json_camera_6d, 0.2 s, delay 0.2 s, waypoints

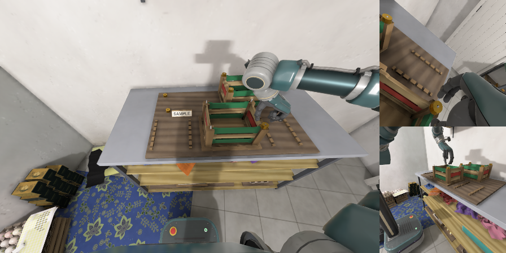R 291 -33 490, 2 64 77, 100 -4 1, 37, tips 15 21 124, 24 73 125, 6 73 126, -10 40 66, -21 39 60. Base. Camera 1359, -2 -63 -77
{"arm": {"position": [0.291, -0.033, 0.490], "rotation": [-0.037, -0.770, 0.637, 0.999, -0.043, 0.006], "gripper": 0.037, "thumb": [0.015, 0.021, 0.124], "index": [0.024, 0.073, 0.125], "middle": [0.006, 0.073, 0.126], "ring": [-0.010, 0.040, 0.066], "little": [-0.021, 0.039, 0.060]}, "base": [0.000, 0.000, 0.000]}

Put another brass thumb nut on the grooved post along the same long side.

{"arm": {"position": [0.210, -0.077, 0.505], "rotation": [-0.254, -0.743, 0.620, 0.967, -0.211, 0.143], "gripper": 0.037, "thumb": [0.015, 0.021, 0.124], "index": [0.024, 0.073, 0.125], "middle": [0.006, 0.073, 0.125], "ring": [-0.010, 0.040, 0.066], "little": [-0.021, 0.039, 0.059]}, "base": [0.000, 0.000, 0.001]}
